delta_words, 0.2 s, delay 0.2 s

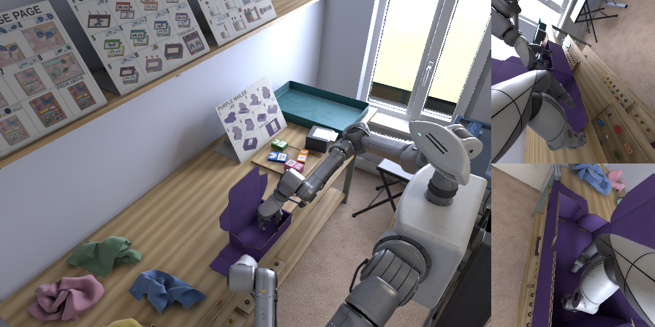R 87 1149 1047, 8 98 19, -89 15 -42, 28, tips 14 20 134, 16 80 135, 7 47 80, -11 44 71. L -33 1133 793, -39 89 25, -53 0 -85, 31, tips 13 -17 134, 16 -82 136, 7 -47 80, -10 -43 71. Base. Camera 1172, -1 62 78, 100 1 0

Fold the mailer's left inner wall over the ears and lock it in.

R right 1 down 14 tipright 2 open 15t500500500i500530499m500499500r500500499 L right 9 down 36 near 22 tipaway 9 cw 6 tipleft 13 close 4t500497500i500501500m500500500r500500500 B500500500
